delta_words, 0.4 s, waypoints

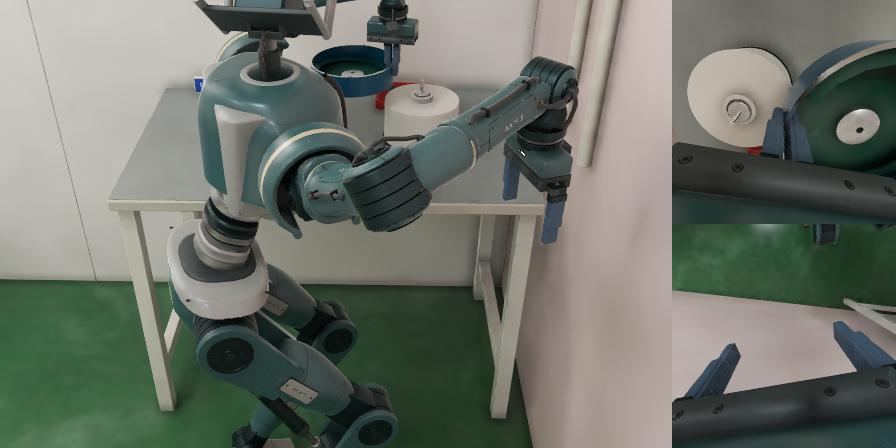R 275 661 971, 0 100 0, -29 0 96, 110. L 118 763 1726, 1 100 -1, -96 1 29, 4. Base. Camera 977, -1 57 82, 100 2 0

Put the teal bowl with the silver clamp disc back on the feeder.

R near 1 tipaway 0 L right 160 up 23 near 9 tipaway 1 tipleft 1 close 4 B500500500
